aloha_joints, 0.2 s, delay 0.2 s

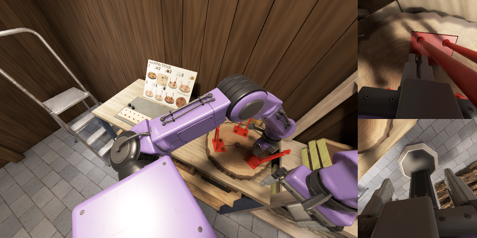R joints 139 27 65 119 104 87 -129, 356 -44 277, 0 0 -100, 0 -100 0, 94. L joints 120 -12 10 70 16 -57 -65, 587 85 78, -1 -7 -100, -100 9 0, 9. Torso joints 792. Base. Head 58 49. Camera 91 66 665, 35 56 -75, 85 -53 0
[2.093, -0.208, 0.178, 1.227, 0.285, -0.987, -1.142, 0.10, 2.430, 0.474, 1.143, 2.078, 1.818, 1.519, -2.255, 1.00, 0.792, 0.000, 0.000, 0.000, 1.013, 0.854]

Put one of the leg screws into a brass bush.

[2.077, -0.211, 0.176, 1.224, 0.279, -0.971, -1.146, 0.05, 2.431, 0.475, 1.143, 2.079, 1.818, 1.519, -2.255, 1.00, 0.792, 0.000, 0.000, 0.000, 1.013, 0.854]
